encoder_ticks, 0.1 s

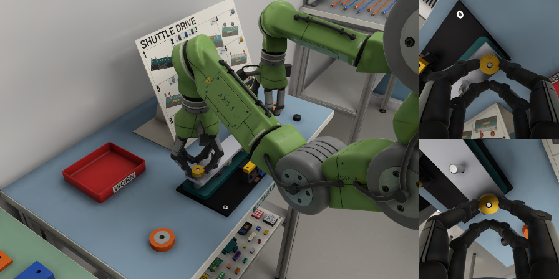R joints 1 -34 97 34 40 -118 76, 460 -200 953, 0 0 -100, 80 -60 0, 24, tips 18 -20 146, 18 20 146, -18 5 146, -18 -5 147. L joints -16 -7 50 69 57 -144 -62, 484 81 954, 0 0 -100, 71 71 0, 24, tips 19 20 146, 18 -20 146, -18 -5 146, -18 6 146. Torso joints 809. Base. Camera 75 637 1530, 45 -67 -59, -82 -57 2
2054,1657,3146,2432,2503,707,2916,24,18,-20,146,18,20,146,-18,5,146,-18,-5,147,1864,1969,2613,2828,2698,407,1347,24,19,20,146,18,-20,146,-18,-5,146,-18,6,146,809,0,0,2048

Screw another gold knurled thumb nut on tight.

2041,1644,3152,2440,2504,701,3252,10,18,-9,142,18,5,140,-18,-12,138,-18,12,138,1855,1973,2576,2877,2730,369,1065,9,19,9,142,18,-5,141,-18,11,138,-18,-10,139,809,0,0,2048
